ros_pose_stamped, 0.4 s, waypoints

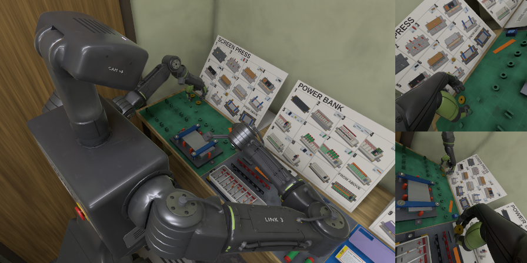R 466 -47 138, 17 -1 -98, 76 64 13, 18, tips 15 30 124, 24 63 125, 6 63 125, -10 43 56, -22 42 51. L 604 317 62, -1 -1 -100, -88 47 1, 36, tips 15 -23 124, 24 -73 125, 6 -74 125, -10 -40 65, -21 -39 59. Base. Camera -83 -402 862, 49 50 -72, 72 -69 1
right_pose: {position: {x: 0.4665, y: -0.0473, z: 0.1377}, orientation: {x: 0.422, y: 0.902, z: 0.032, w: 0.081}}
right_gripper: {position: 0.0179}
right_thumb: {thumb_x: 0.0146, thumb_y: 0.0300, thumb_z: 0.1239}
right_index: {index_x: 0.0241, index_y: 0.0629, index_z: 0.1251}
right_middle: {middle_x: 0.0060, middle_y: 0.0630, middle_z: 0.1250}
right_ring: {ring_x: -0.0099, ring_y: 0.0430, ring_z: 0.0561}
right_little: {little_x: -0.0220, little_y: 0.0421, little_z: 0.0506}
left_pose: {position: {x: 0.6037, y: 0.3173, z: 0.0624}, orientation: {x: 0.514, y: -0.858, z: 0.001, w: 0.008}}
left_gripper: {position: 0.0358}
left_thumb: {thumb_x: 0.0154, thumb_y: -0.0226, thumb_z: 0.1238}
left_index: {index_x: 0.0236, index_y: -0.0730, index_z: 0.1249}
left_middle: {middle_x: 0.0059, middle_y: -0.0737, middle_z: 0.1247}
left_ring: {ring_x: -0.0099, ring_y: -0.0400, ring_z: 0.0654}
left_little: {little_x: -0.0213, little_y: -0.0392, little_z: 0.0592}
base: {forward: 0.0000, left: 0.0000, turn_left: 0.000}

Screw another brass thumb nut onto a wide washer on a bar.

right_pose: {position: {x: 0.4665, y: -0.0474, z: 0.1378}, orientation: {x: 0.422, y: 0.902, z: 0.032, w: 0.081}}
right_gripper: {position: 0.0034}
right_thumb: {thumb_x: 0.0150, thumb_y: 0.0400, thumb_z: 0.1210}
right_index: {index_x: 0.0232, index_y: 0.0582, index_z: 0.1237}
right_middle: {middle_x: 0.0060, middle_y: 0.0581, middle_z: 0.1229}
right_ring: {ring_x: -0.0101, ring_y: 0.0424, ring_z: 0.0559}
right_little: {little_x: -0.0214, little_y: 0.0413, little_z: 0.0510}
left_pose: {position: {x: 0.6345, y: 0.3336, z: 0.0386}, orientation: {x: 0.503, y: -0.864, z: -0.001, w: 0.001}}
left_gripper: {position: 0.0429}
left_thumb: {thumb_x: 0.0154, thumb_y: -0.0177, thumb_z: 0.1239}
left_index: {index_x: 0.0236, index_y: -0.0757, index_z: 0.1250}
left_middle: {middle_x: 0.0059, middle_y: -0.0756, middle_z: 0.1254}
left_ring: {ring_x: -0.0096, ring_y: -0.0399, ring_z: 0.0660}
left_little: {little_x: -0.0213, little_y: -0.0392, little_z: 0.0598}
